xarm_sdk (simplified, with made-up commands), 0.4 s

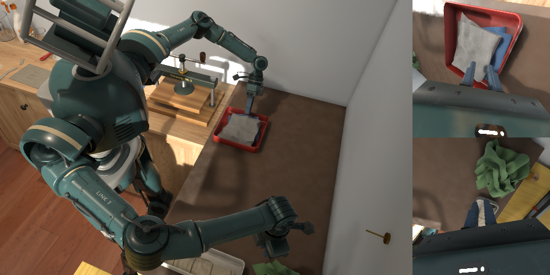R 580 -166 171, -1 0 -100, 53 -85 0, 14. L 384 466 71, 0 -54 -84, 2 84 -54, 26. Base. Camera 529 -540 1017, -21 63 -75, 95 33 1
right.set_servo_cartesian([579.5, -165.5, 170.6, -179.9, 0.4, 32.2])
right.set_gripper_position(105)
left.set_servo_cartesian([383.8, 465.8, 70.5, -147.1, 0.6, 178.7])
left.set_gripper_position(199)
base.move(0.0, 0.0, 0.0)

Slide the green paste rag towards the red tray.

left.set_servo_cartesian([389.3, 469.9, 105.9, -157.3, 0.0, 178.6])
base.move(-0.2, 0.0, 0.0)
